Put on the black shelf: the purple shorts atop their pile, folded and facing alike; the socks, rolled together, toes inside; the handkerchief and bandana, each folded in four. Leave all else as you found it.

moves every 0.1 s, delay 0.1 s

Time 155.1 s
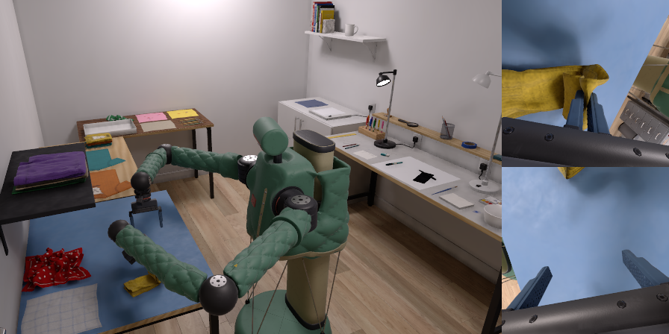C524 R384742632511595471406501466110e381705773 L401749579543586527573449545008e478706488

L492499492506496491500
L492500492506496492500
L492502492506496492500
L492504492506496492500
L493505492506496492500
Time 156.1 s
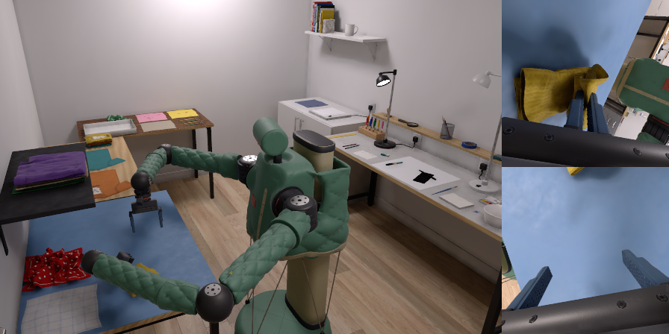C524 R384742632511595471406501466110e381705773 L392753571561561551546420539008e474716491

hold
hold
L501499500
hold
L499499499
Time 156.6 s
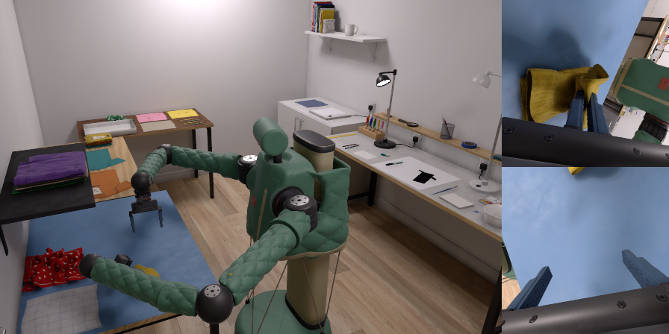C524 R384742633511595471406501466110e381705773 L391754570562558553544419538008e474718491

L495500498501499499500
L492502496502498498500
L492504494502498498500
L493504493501499499506
hold
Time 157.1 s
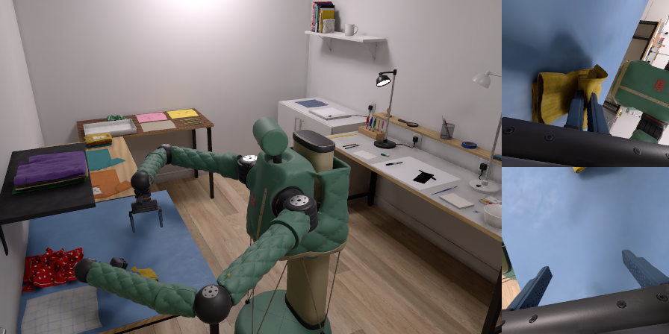C524 R384742632511595471406501466110e381705773 L387756568562556556542417537008e473719493

L499498499500500500509
L501496499
L501496499
hold
L499497498
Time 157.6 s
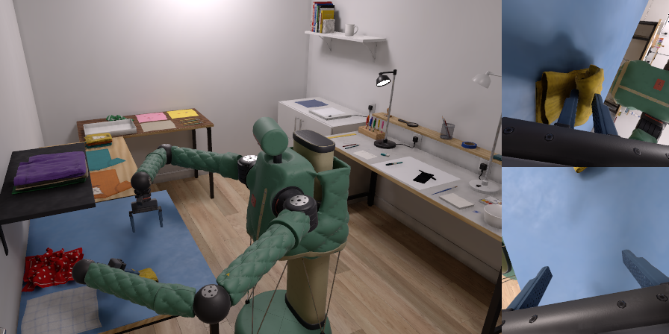C524 R384742632511595471406501466110e381705773 L387755567562556556541417537022e472719493

L494494494
L490490491499500501507
L491485489497500503500e490490506
L494482488495500506517e494483502
L500482490493500508500
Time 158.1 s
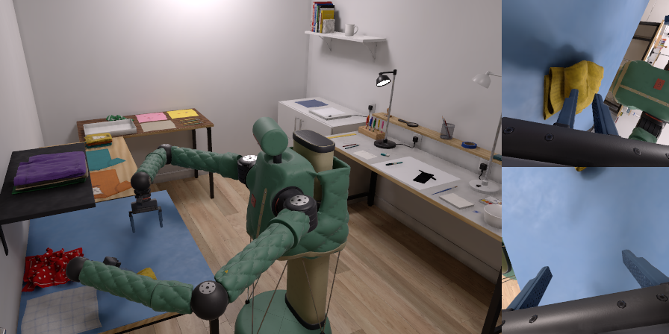C524 R384742632512595471406501466110e381705773 L382751563560559554544419540034e470716494

L506484493492500509509
L508486495492500510500
L508489497492500510510
L508491498491500510500
L508494500491500510509
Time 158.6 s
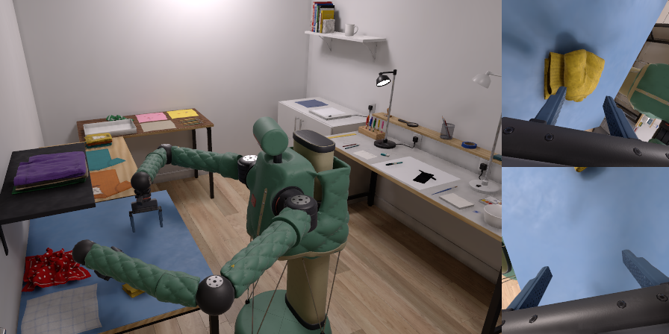C524 R384742632511595471406501466110e381705773 L385744561548576544556435551058e475707490

L508497500492500509500
L507499502492501509507
L508501502492500510500
R501499499 L508500502492500510508e508492495
R499499496499499500500 L509499502492500510500
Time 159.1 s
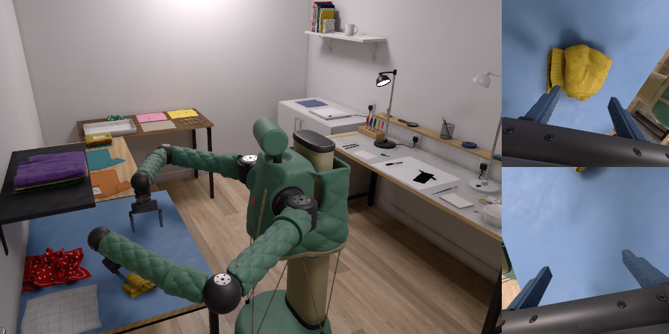C524 R384742632512595471406501466110e381705773 L389744561534589531566455560082e481702486

R497499492497498499500 L510499503491500510508
R495501488495498498500 L511501503491500509500
R493501486494498498500 L510500503492500509508
R492501485493497498500 L510500503492500510500
R492500484493497497500 L511499503492500510508
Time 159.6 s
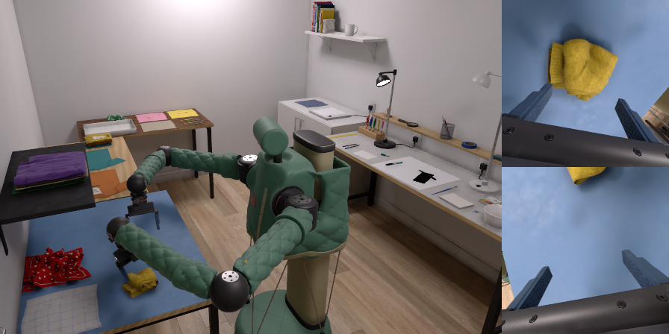C524 R381743627515592465407501463110e380707771 L393745563517597515572477565098e487698483

R492501484493497497500 L513499504492500509500
R493501485494498498500 L512499505492500509504
R495500489495498499500 L510499504494500507500e504495498
R497499492496499499500 L507499502496500505500
L504499501
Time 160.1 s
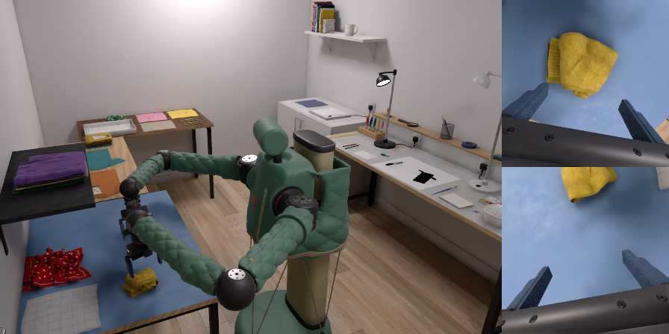C524 R377744620521587456409501458110e379712768 L399745565502600502574498567110e491694480

hold
hold
R501499500 L499499501500501502500
L498500502501502504500
L496502504503502506500
L495505505504503507500
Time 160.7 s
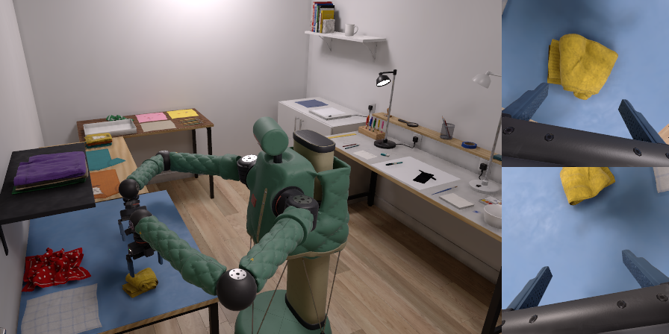C524 R376744619521587455409501459110e379713768 L398745566498600501575501566110e493694480

L495507505504504508500
L496509505504504508500
L496513504503502508500
L497518503503502508500
L498523503503501507500
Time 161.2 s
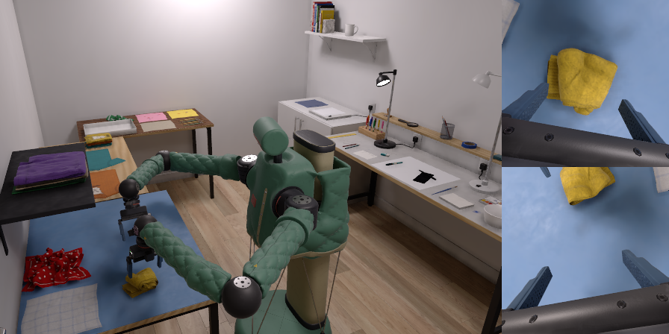C524 R376744619521587455409501459110e379713768 L395750568484598508578508562110e496700478

L499525502503501506500e507517497
L499520501502501505500
L500514500501500503500
L501508501
L501501501500500501500
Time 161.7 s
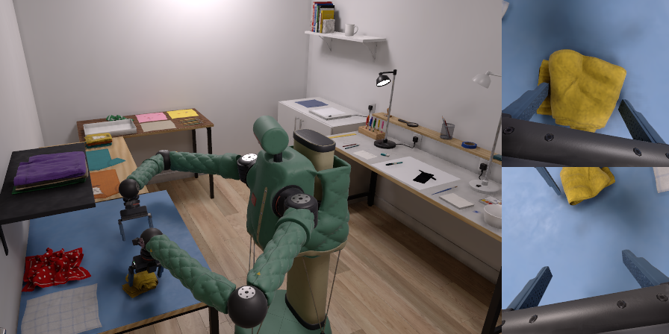C524 R376744619521587455409501459110e379712768 L394762569475596513578513561110e500707476

hold
L501498500
hold
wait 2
L500498500
hold
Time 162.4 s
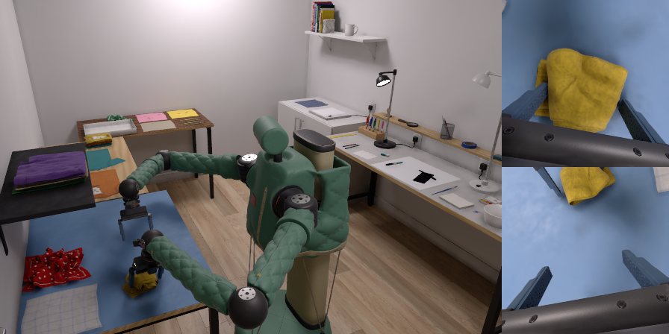C524 R376744619521587455409501459110e379712768 L394762569474596513578513561110e500707476

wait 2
L501500500500500500487
L501500500500500500474
hold
L501500500
hold
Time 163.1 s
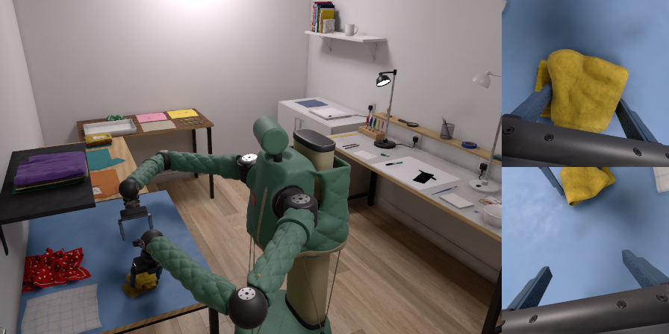C524 R376744619521587455409501459110e379712768 L394763569474596513578513561085e500707476

L501499501500500500490
L501499501500500500490
L501499500500500500490
L501500500500500500490
L501500500500500500490
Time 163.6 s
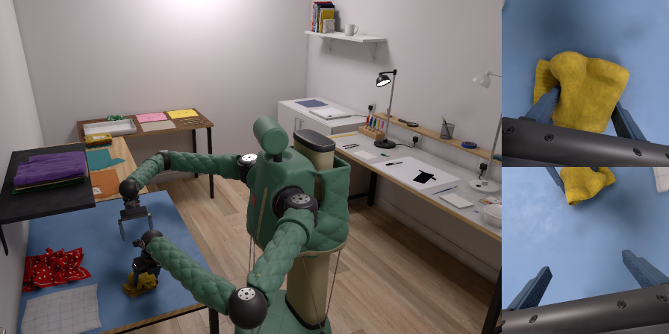C524 R376744619521587455409501459110e379712768 L394763569474596512578513561074e500708476

L501500500500500500494
hold
hold
hold
hold
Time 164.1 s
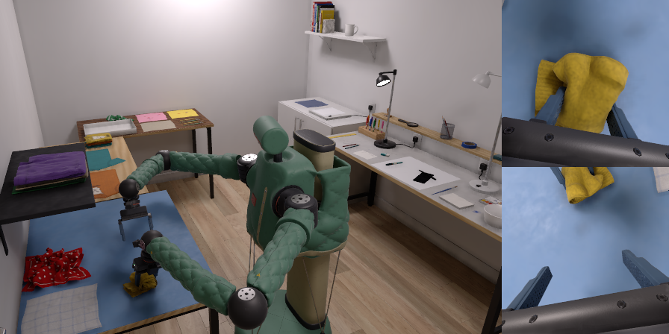C524 R376744619521587455409501459110e379712768 L394763569474596513578513561058e500708476

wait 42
L501498500500500500490
hold
hold
L501499500500500500497
hold
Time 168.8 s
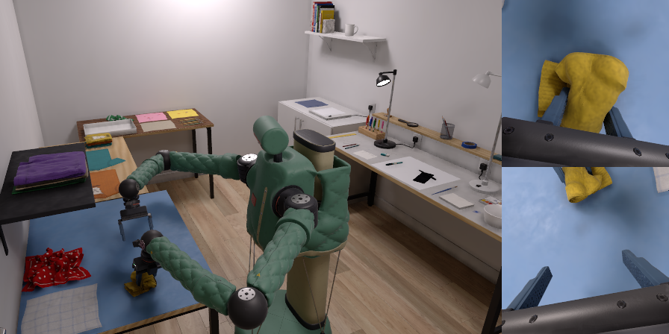C524 R376744619521587455409501459110e379712768 L394763569474596512578513561046e500708476

hold
L501499500500500500494
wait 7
L501500500
hold
hold
hold
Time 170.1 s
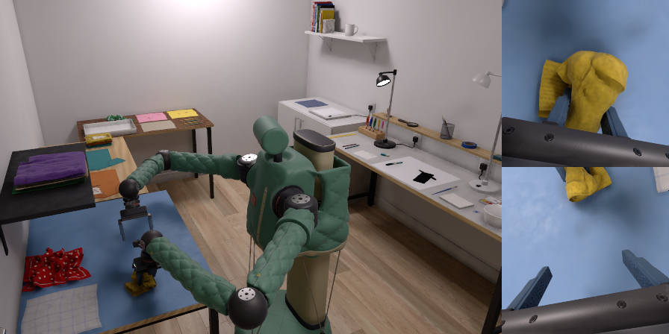C524 R376744619521587455409501459110e379712768 L394763569474596513578513561040e500708476

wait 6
L501499501500500500493
hold
hold
hold
L501500500500500500493
hold
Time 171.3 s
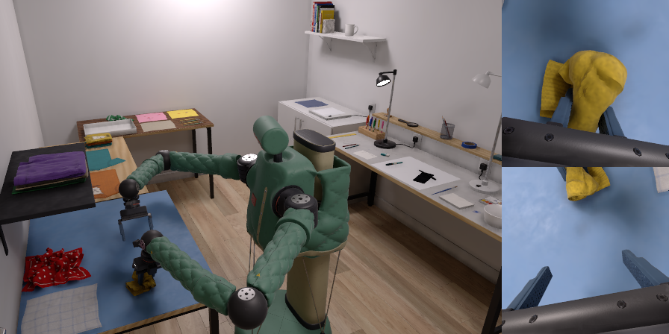C524 R376744619521587455409501459110e379712768 L394763569474596512578513561034e500708476

hold
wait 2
L501499500502500499500
L501498500503500497500
L500497499505500495500
L500496499507500493500
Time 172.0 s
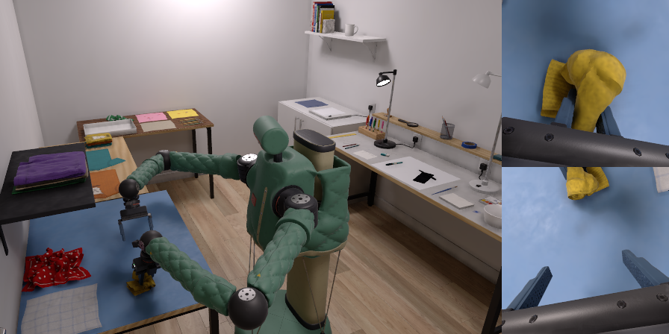C524 R376744619521587455409501459110e379712768 L394763569476596515579510561028e500708476

L500496499508500492500
L500495499508500492500
L499494499507500492500
L499494499507500492500
L499494499508500492500
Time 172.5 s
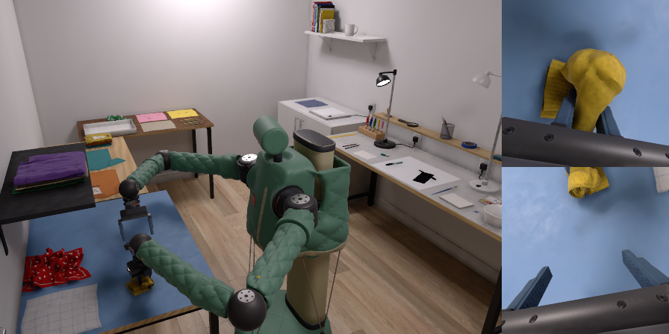C524 R376744619521587455409501459110e379712768 L393761569490596528579491561027e499710477

L499493498508500492500
L498493498508499492500e492504504
L498494498508499491500e490504505
L498493497507500492500
L497493497507500492500
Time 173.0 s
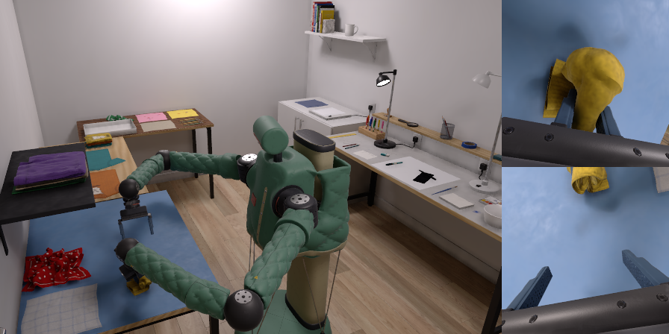C524 R376744619521587455409501459110e379712768 L392758568504591541575470559027e497711478

L497492498508500492500
L498492498508499492500
L500491498508499492500
L501490500507500492500
L501488501507500492500
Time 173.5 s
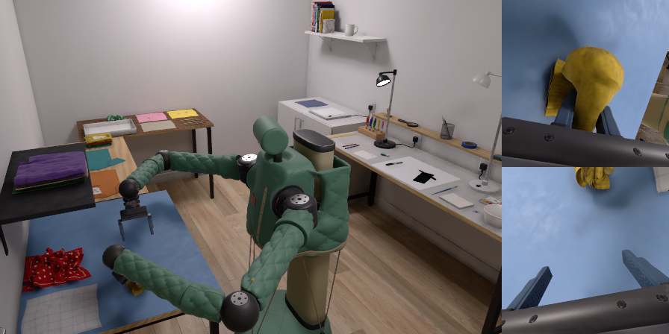C524 R376744619521587455409501459110e379712768 L390755566517582554568451554027e494714479

L502486502507500492500
L503485502508499491500e491503505
L503484501507499491500
L503485501506500493500
L503488501505500495500
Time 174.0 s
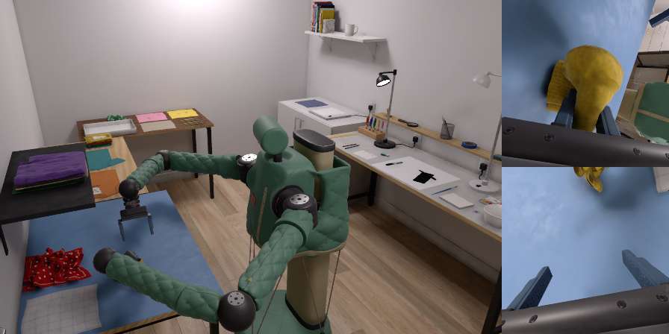C524 R376744619521587455409501459110e379712768 L391748567529570565559434546027e491715481

L502492501
L501496500501500499500
hold
hold
hold
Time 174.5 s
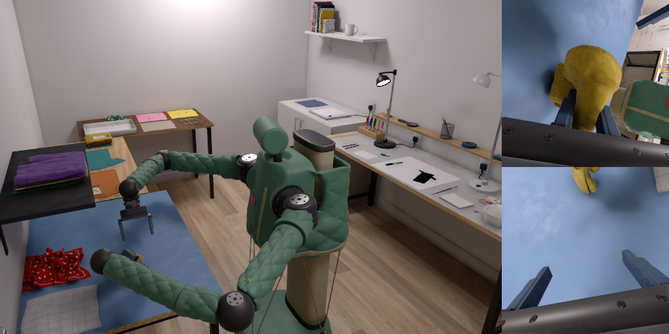C524 R376744619521587455409501459110e379712768 L391745567532566568555429543027e491715481

hold
hold
hold
hold
hold
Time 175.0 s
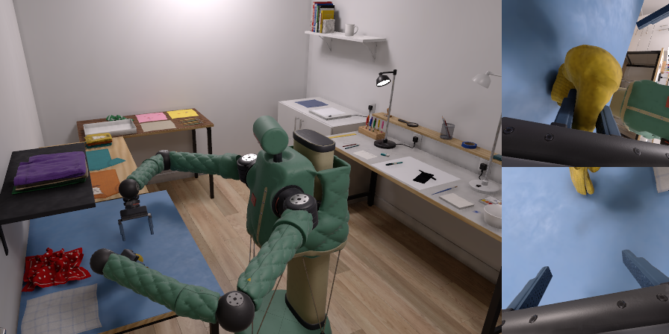C524 R376744619521587455409501459110e379712768 L391745567532566568556429543027e491715481

hold
hold
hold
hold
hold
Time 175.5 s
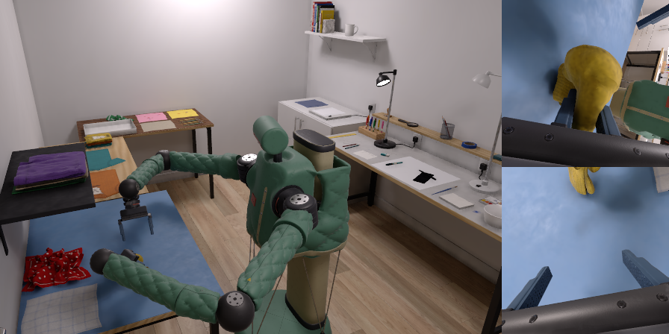C524 R376744619521587455409501459110e379712768 L391745567532566568556429543027e491715481

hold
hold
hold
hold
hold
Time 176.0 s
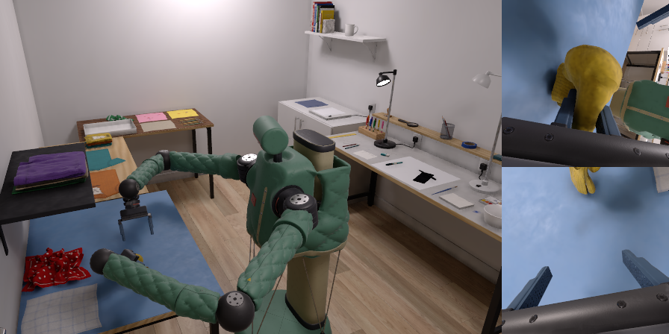C524 R376744619521587455409501459110e379712768 L391745567532566568556429543027e491715481

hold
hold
L503491497500498500494
L504481493500495500500
L506471489500492500500e512490493
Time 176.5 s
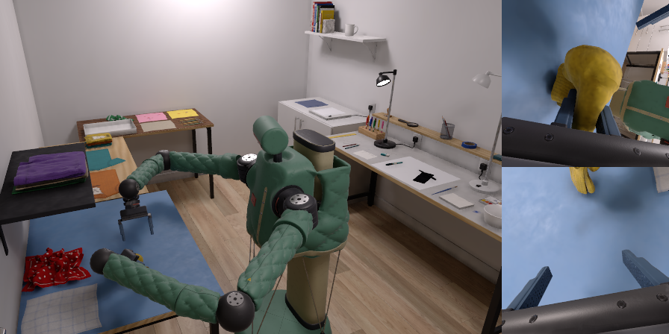C524 R376744619521587455409501459110e379712768 L392744567531566568555429544027e491715481

L507464487500490500500e516485491
L506460486500490500500e515485492
L505460487500490500500e514486493
L504458489500489500500e513487494
L503457491500489500500e511485495
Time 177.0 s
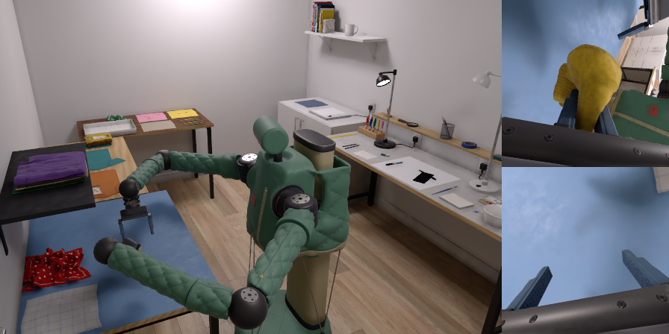C524 R376744619521587455409501459110e379712768 L394726560519566572547429553022e501707476

L501457493500489500500e507484497
L500458495500489500500e503485499
L498457496500490500500e503485499
L497457496500490500500e501485500
L495457495500490500500e499484501
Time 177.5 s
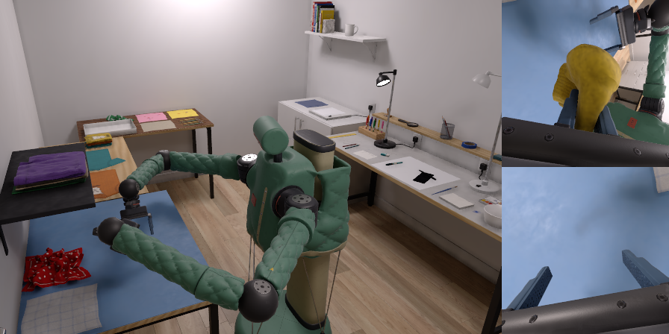C524 R376744619521587455409501459110e379712768 L394703556504566575535429561022e508697473

L494458495500490500500e498483502
L492457495501490500500
L492458495500490500500
L491458494500490500500
L489458494500489500500e493481505
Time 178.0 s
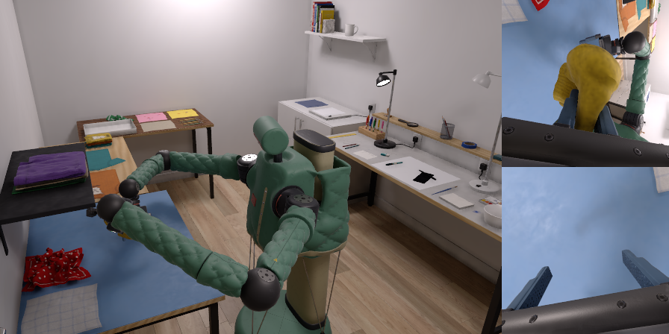C524 R376744619521587455409501459110e379712768 L390681553490566574523429567022e508687474

L487460493500488500500e492478506
L484459493500487500500
L479464494500486500500
L474468495500486500500
L469473497500487501500e480482512
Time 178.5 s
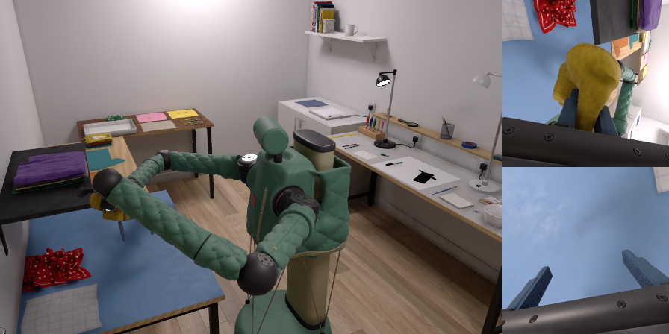C524 R376744619521587455409501459110e379712768 L382660549474566570507429570022e506675476

L465474499500488501500
L463478501499489500500
L462481502499490500500
L461483503500490501500e470485520
L460486503500489501500e470485521
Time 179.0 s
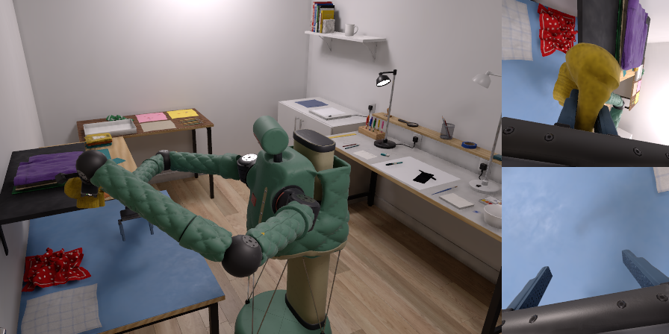C524 R376744619521587455409501459110e379712768 L362647548460567563492429570022e494665484

L460489503500489500500e469488522
L458492504500489500500e467489524
L459497505500491500500
L460499506500493501500
L459502507499494501500
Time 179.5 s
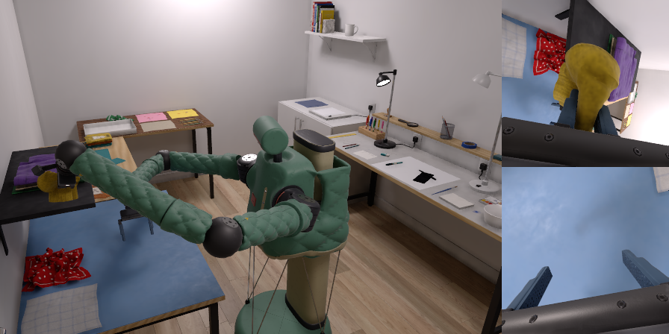C524 R376744619521587455409501459110e379712768 L337643550448566554478429567022e477657497

L460503509499495500500e463497531
L461505510500495500500e463499532
L462506511500495501500e463503532
L462510511500496501500e463507533
L464511511500496501500e465507533
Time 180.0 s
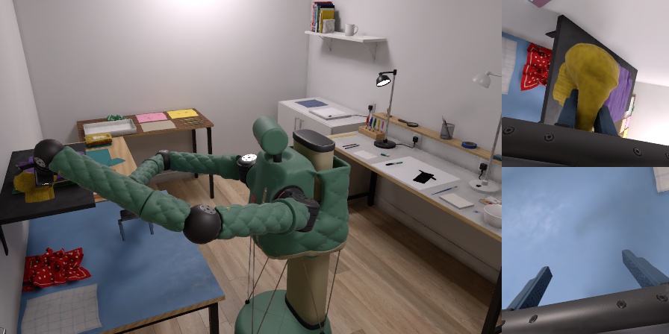C524 R376744619521587455409501459110e379712768 L317645555444567549473429565022e464655508

L472511508500496500500e471507529
L482507506e477506524
L492502503
hold
L502498499500499501500
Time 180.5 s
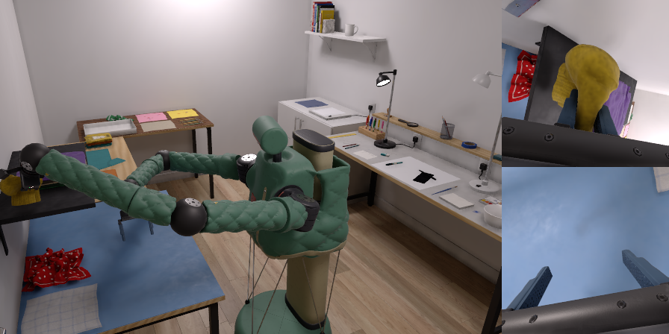C524 R376744619521587455409501459110e379712768 L303651559442567547470429564022e454656519

hold
L502499500
hold
hold
hold
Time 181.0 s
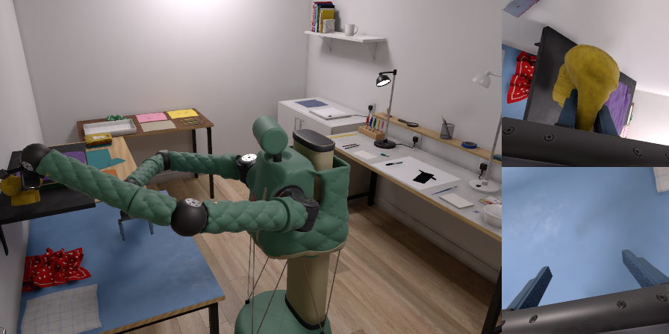C524 R376744619521587455409501459110e379712768 L303651559441566546470429564022e454656518

hold
hold
hold
hold
hold
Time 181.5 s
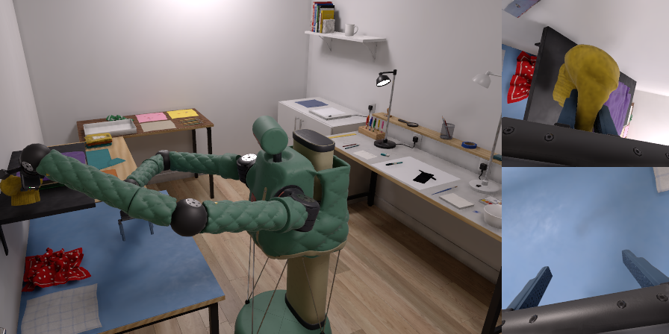C524 R376744619521587455409501459110e379712768 L303651559441566546470429564022e455656518

hold
hold
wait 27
L501501499
L500505499
L500510499
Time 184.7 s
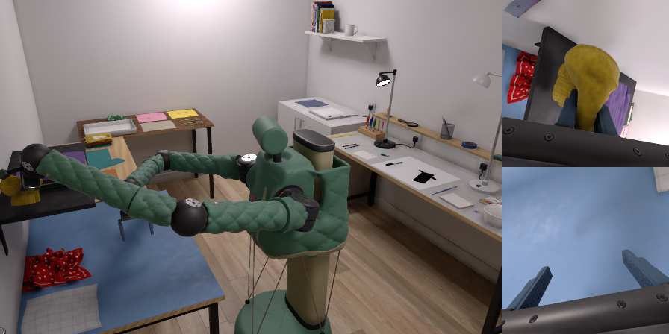C524 R376744619521587455409501459110e379712768 L303651559441566546470429564022e454656518

L499513500
L498513502
L498511507
L497507511
L496504513
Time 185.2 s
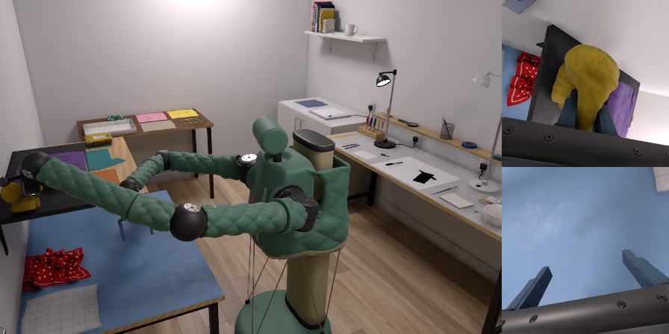C524 R376744619521587455409501459110e379712768 L301658560441566546470429564022e453660517

L496504513
L496505513e486505515
L496506513501500500500e486504515
L496505513e487507514
L496505512501500501500
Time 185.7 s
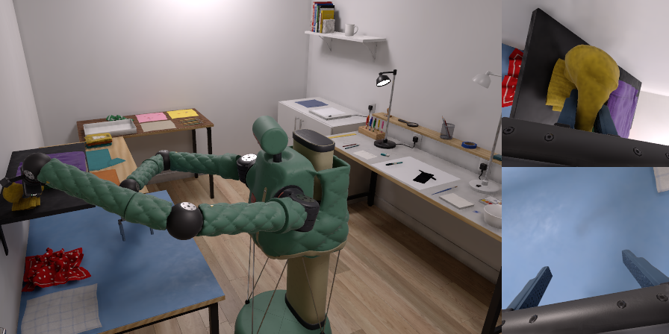C524 R376744619521587455409501459110e379712768 L297662567441566547470429563022e450661521

L496507513501500501500
L497508511502500501500
L497509511503500501500
L498508507
L500505505
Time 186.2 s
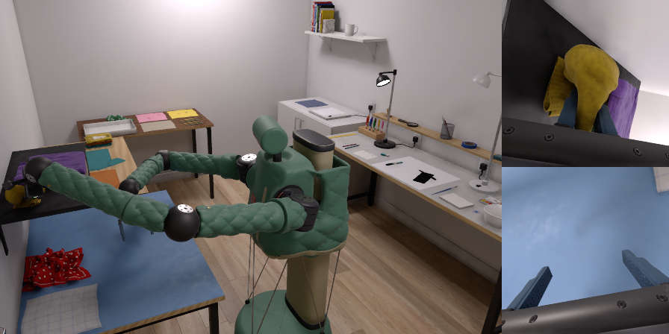C524 R376744619521587455409501459110e379712768 L295667574441564549471426561022e448665522

hold
L502499500
hold
L502499500501500500500
hold
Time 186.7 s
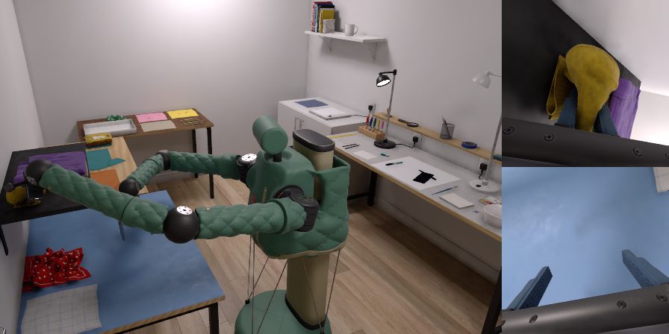C524 R376744619521587455409501459110e379712768 L294668575440563549471426561022e447666523

L502498499
hold
hold
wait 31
L503498496502499501500
L505498493503499502509
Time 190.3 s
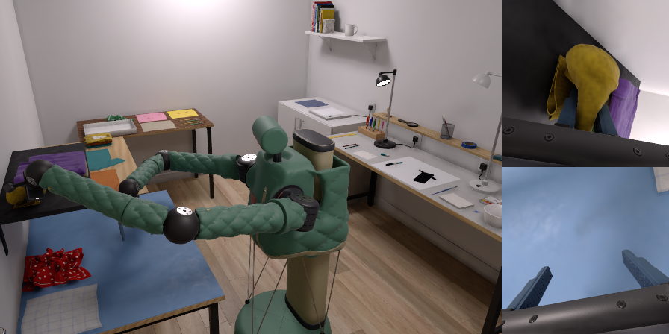C524 R376744619521587455409501459110e379712768 L294668575440563550472426560022e447666522

L504497495
L502495499501500501519
L500493503
L500494503500500500510
L501493503
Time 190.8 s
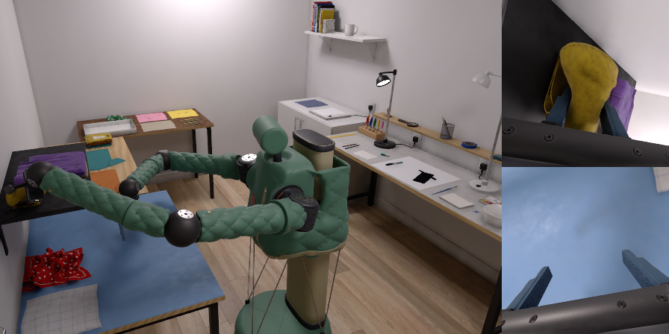C524 R376744619521587455409501459110e379712768 L294667574439560551473423558041e448667521

L501494502
hold
L502497500500500500503
L506495496
L510490493e500499501
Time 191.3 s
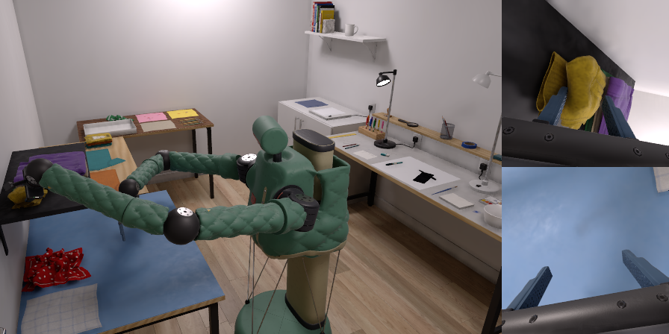C524 R376744619521587455409501459110e379712768 L294665575439561551472424558054e448666522

L515484488e503496498
L519480485499500499508e505494497
L520479482496500498500
L520480484493501497504
L519484488491501497500
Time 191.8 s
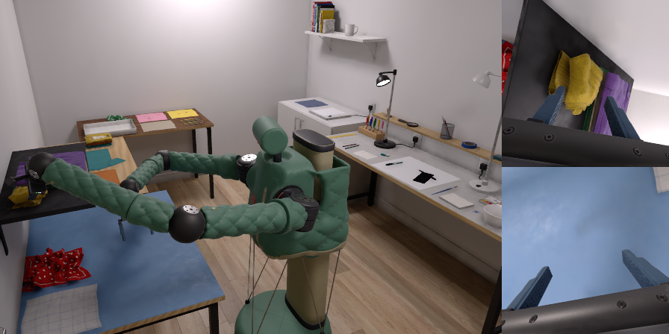C524 R376744619521587455409501459110e379712768 L301658569440563549471425560062e454661517

L517487494490502497503
L516490497490503497500
L515491499490504498500
L514492499490504498500
L515492499491504497505e497488511
